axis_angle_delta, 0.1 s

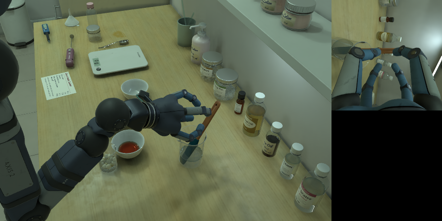R 406 100 169, 87 22 -44, 48 -59 66, 42, tips 0 -29 146, 29 0 147, 0 29 146, -29 0 146. Base. Camera 137 -450 723, 24 71 -66, 95 -31 0

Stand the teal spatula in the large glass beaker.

position: -0.1 0.0 0.0; rotation: 0.42 -0.91 -0.01 0.1; gripper: 4.2; thumb: 0.0 0.1 0.0; index: 0.0 0.0 0.0; middle: 0.0 0.1 0.0; ring: 0.0 0.0 0.0
base: 0.0 0.0 0.0
